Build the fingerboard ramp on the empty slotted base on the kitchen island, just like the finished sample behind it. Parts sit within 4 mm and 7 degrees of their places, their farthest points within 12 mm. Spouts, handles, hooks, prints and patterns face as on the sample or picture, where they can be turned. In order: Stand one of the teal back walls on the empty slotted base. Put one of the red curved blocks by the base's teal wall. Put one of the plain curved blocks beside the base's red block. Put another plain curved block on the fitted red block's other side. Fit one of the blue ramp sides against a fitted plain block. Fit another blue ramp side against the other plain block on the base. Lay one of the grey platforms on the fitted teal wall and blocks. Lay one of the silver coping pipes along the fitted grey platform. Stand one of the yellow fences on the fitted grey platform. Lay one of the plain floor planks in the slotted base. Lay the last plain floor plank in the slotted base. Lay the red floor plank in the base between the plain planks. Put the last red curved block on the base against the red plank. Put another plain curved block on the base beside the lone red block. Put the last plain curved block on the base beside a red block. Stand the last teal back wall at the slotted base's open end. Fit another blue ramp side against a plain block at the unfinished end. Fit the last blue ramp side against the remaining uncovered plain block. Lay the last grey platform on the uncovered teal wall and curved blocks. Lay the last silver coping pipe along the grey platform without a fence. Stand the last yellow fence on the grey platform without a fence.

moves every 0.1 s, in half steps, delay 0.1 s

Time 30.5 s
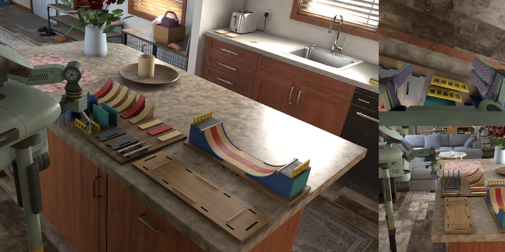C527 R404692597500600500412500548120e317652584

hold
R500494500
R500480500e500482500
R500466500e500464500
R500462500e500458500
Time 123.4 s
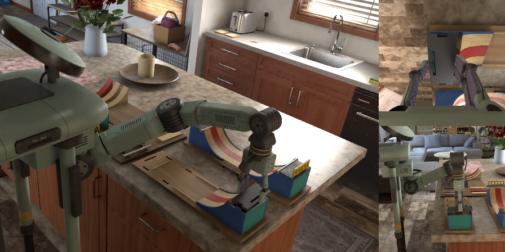C527 R566675487504600503430500571058e500642543

R497508500500500503500
R500506500498500504500
R500504500497500502500
R501502502495500504500
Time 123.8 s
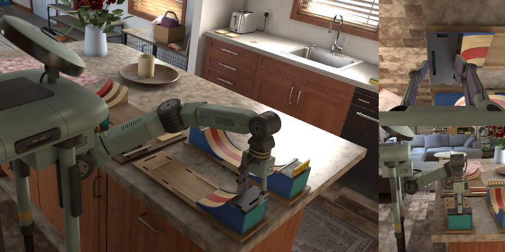C527 R565677487502600503430500571058e500643544

R501502502495500504500
hold
R500502500500500500510
R500500500500500500507
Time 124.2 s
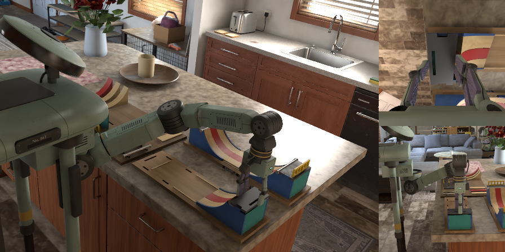C527 R565677487500600500430500571058e501644544

hold
hold
hold
hold
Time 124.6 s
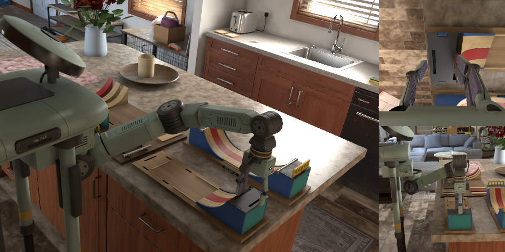C527 R565677487500600500430500571065e501644544

R498486501
R494474505
R480468517
R463474534500500500460
R445488553501500502460
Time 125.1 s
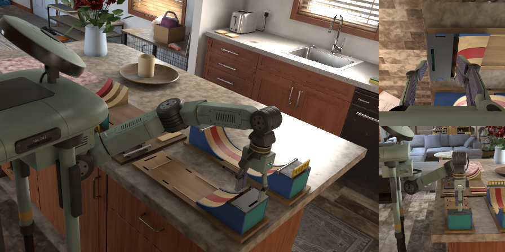C527 R564673488500600500430500571065e500642545

R430506566501500502460
R421516575501500502462
R420518576
R420518574
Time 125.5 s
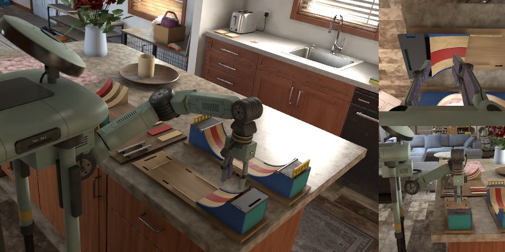C527 R550673501500600500430500571044e491640564

R418518575
R420518574
R418518575
R418518575
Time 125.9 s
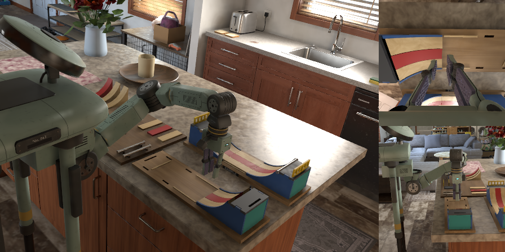C527 R534677516501600500430500571022e478642582

R418516577
R420516576
R418518575
R420518574e407530556
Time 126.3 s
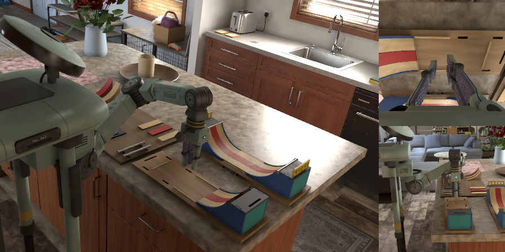C527 R517680532501600500430500571022e462647598

R421516575e391514545
R418516577e377506538
R417518576e367502528
R422518572e371506517
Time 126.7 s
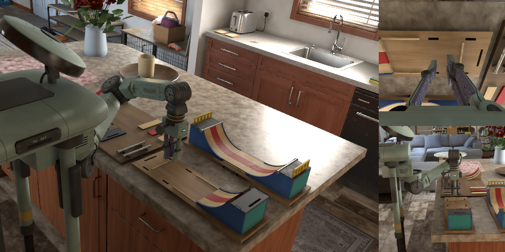C527 R501683547501600500430500571022e440651608

R423516574e368506505
R423516574e363506496
R418516575e360502481
R425514570e369496470
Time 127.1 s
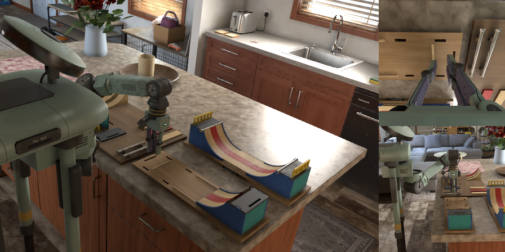C527 R487686561501600500430501571022e412652610

R433514561e388498466
R450510547e421508476
R466508532e455516489
R486502515
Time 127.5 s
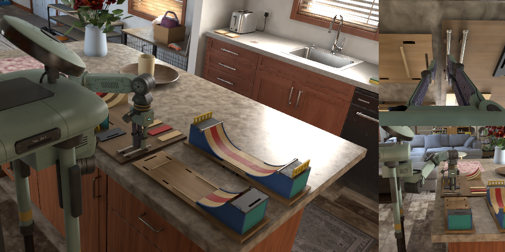C527 R471690575501600500430501571022e388653604

hold
hold
R500500500
R500504500
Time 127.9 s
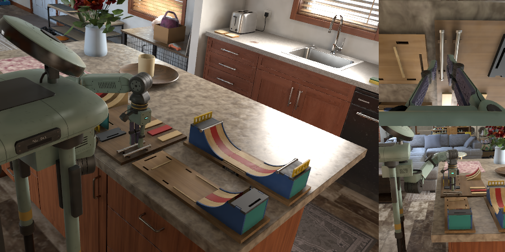C527 R469690577500600500430500571022e386654603

R500514500e488488491
R500526497e484480485
R500532497e485488489
R499532498e490504497
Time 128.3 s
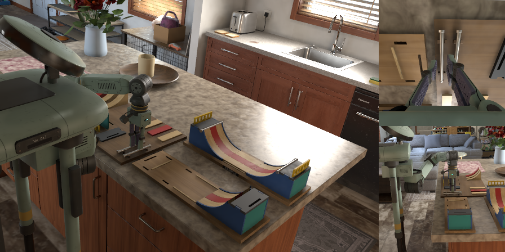C527 R469693577500600500430500571022e385652602

R500520500
R500508500
hold
R500500500500500500478
